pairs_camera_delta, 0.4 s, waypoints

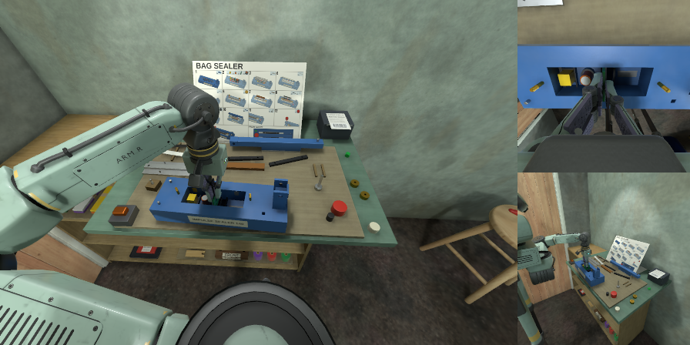R -118 52 537, -1 69 73, 99 8 -7, 3. Base. Camera 520, 0 -69 -73

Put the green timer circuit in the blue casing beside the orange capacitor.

position x=+0 y=+7 z=+8 grip=-3 | base forward=+0 left=+0 turn_left=+0.0
